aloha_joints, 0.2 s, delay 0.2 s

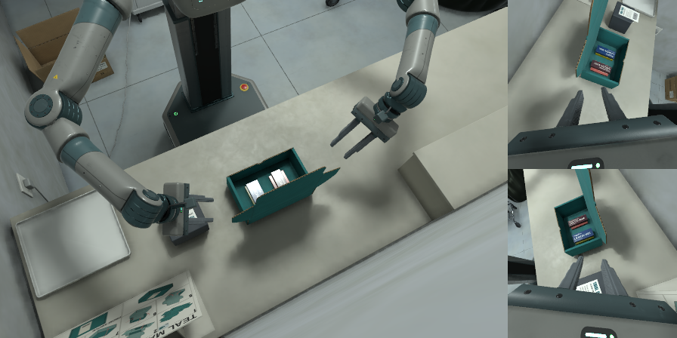R joints 73 50 -71 77 108 -79 -38, 689 -296 1033, 2 54 -84, 87 -42 -25, 44. L joints 81 41 -84 86 107 -66 -21, 683 145 1033, 2 -54 -84, -87 -43 25, 44. Torso joints 801. Base. Camera 981 -348 2084, -31 20 -93, 44 90 5
[1.410, 0.720, -1.473, 1.500, 1.866, -1.149, -0.369, 0.35, 1.282, 0.868, -1.240, 1.338, 1.878, -1.377, -0.663, 0.34, 0.801, 0.000, 0.000, 0.000]

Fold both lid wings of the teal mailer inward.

[1.316, 0.628, -1.289, 1.208, 2.018, -1.222, -1.118, 0.35, 1.273, 0.716, -1.132, 0.957, 2.023, -1.488, -1.400, 0.34, 0.800, 0.000, 0.000, 0.000]
